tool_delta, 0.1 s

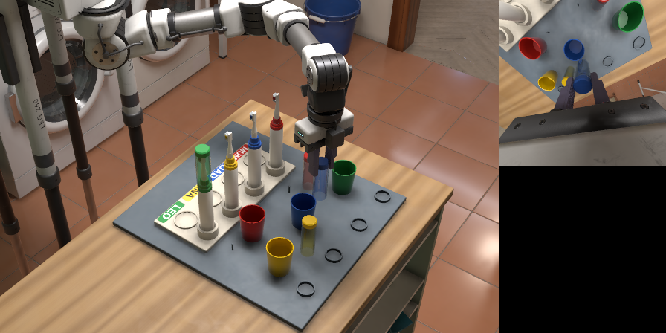R 139 955 1090, 1 100 -1, 84 0 55, 29. Base. Camera 1151, 0 66 75, 100 1 0

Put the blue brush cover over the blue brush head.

R534490459501501500496 B500500500
